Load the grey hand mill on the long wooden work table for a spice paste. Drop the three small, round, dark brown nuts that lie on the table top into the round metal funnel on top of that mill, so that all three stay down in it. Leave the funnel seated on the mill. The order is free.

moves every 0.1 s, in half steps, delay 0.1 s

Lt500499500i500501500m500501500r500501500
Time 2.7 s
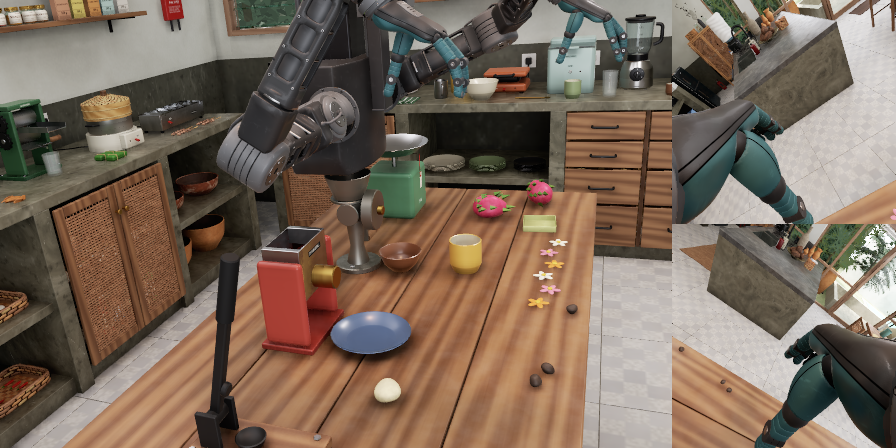C521 R531541502500600500592500462096t515488623i521606624m504606625r487607622e459566518 L631548597501600500407500538096t515512623i521394624m504394625r487393622e603538690

L500510496500502500500t500489501i500512501m500512500r500512500
L499526488500504500500t500488501i500514501
L496548478500508500500t500486501i500513500m500512500r500512500
L493566471500512500500t500487500i500512500m500512500r500512500
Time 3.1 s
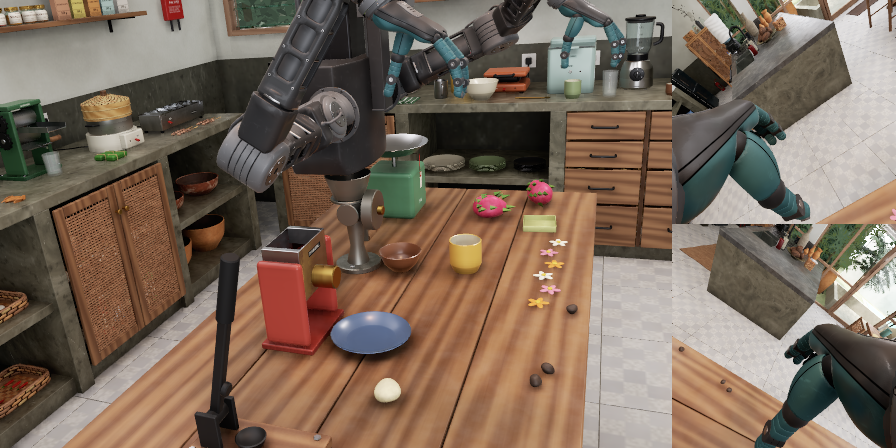C521 R531541502500600500592500462096t515488623i521606624m504606625r487607622e459566518 L631551595500600500408500540080t515501624i521407625m504405625r488404622e604539689

L490584463500516500500t500488500i500512500m500512500r500512500
L488594459498518498500t500490500i500505500m500511500r500511500
L486600455498520498500t500496500i500505500m500505500r500505500e512544495
L486602457500520500500t500497500m500504500r500503500
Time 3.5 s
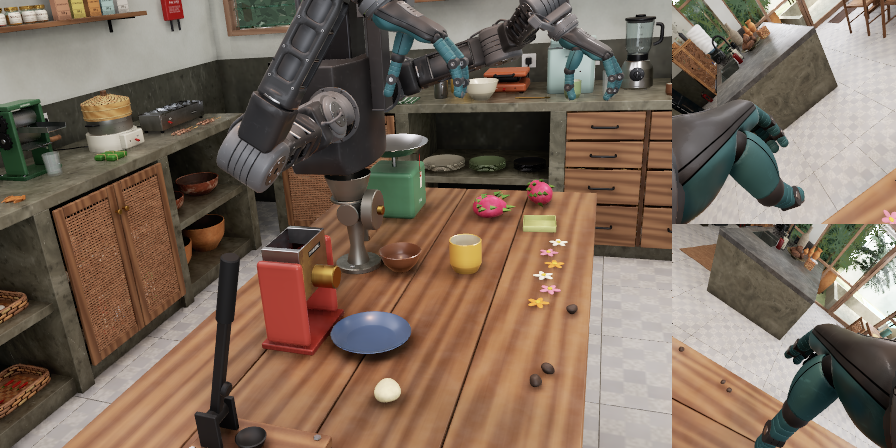C521 R531541502500600500592500462096t515488623i521606624m504606625r487607622e459566518 L629568587501600500413501550054t515487624i521419625m504419625r488418622e607548688

L484600457500520500500m500501500
L484602457498518500500t500495500i500503500m500502500
L482602458498518500500t500498500i500501500r500501500
L482602458498520500500t500501500i500499500
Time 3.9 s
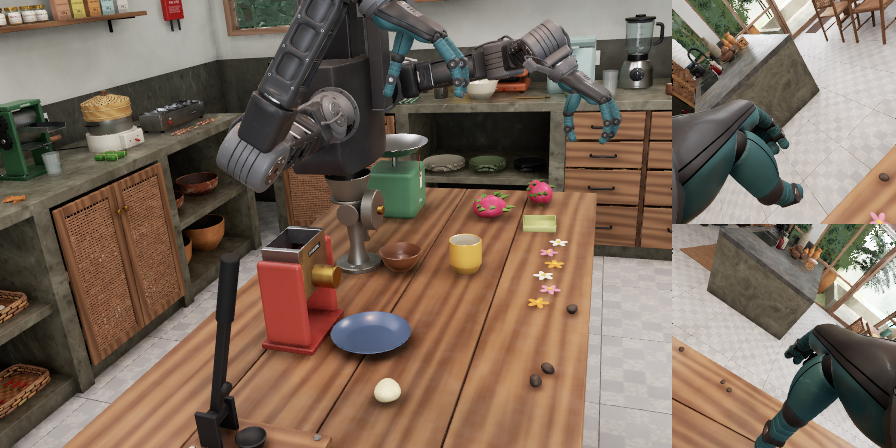C521 R531541502500600500592500462096t515488623i521606624m504606625r487607622e458566518 L626589579501600499421501561047t515484624i521423625m504421625r488420622e608557685

L480602458498520498500t500502500e498546480
L480602460498520498500i500499500e496542480
L480600460500518498500
L480602460500518500500
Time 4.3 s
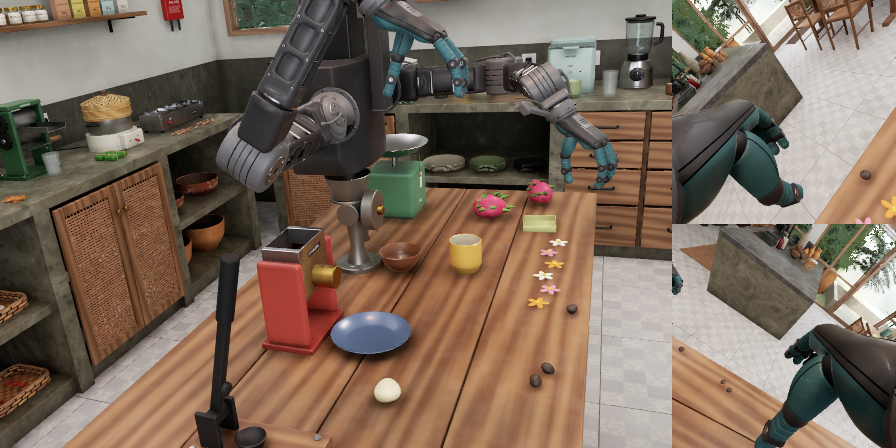C521 R531541503500600500592500462096t515488623i521606624m504606625r487607622e458566518 L622610570502600499430502572049t515485624i521421625m504422625r488421622e608567681

L478602462498520500500
L478602464498520500500
L476602464498520500500e481550474
L476602462498518498500e477548470
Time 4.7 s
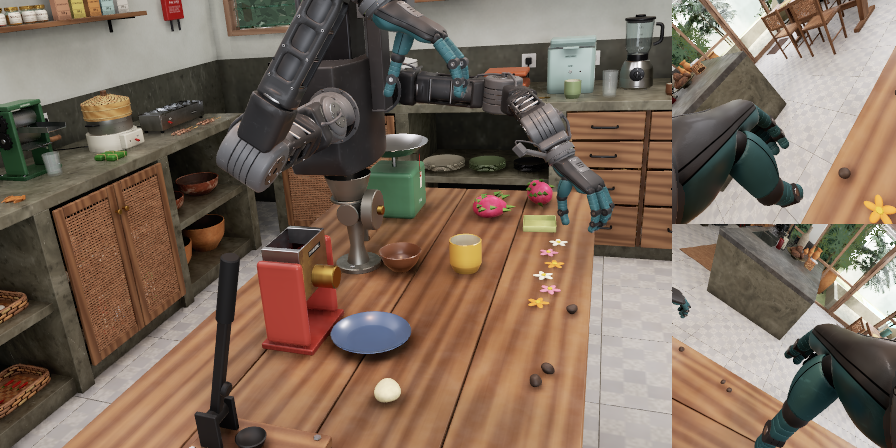C521 R531541503500600500592500462096t515488623i521606624m504606625r487607622e458566518 L617631562502600498441502581049t515485624i521421625m504422625r488421622e605579676

L476604464498518498500e475548470
L477604466498518498500e469564469
L479594472498518500500e465568475
L482582478498516500500
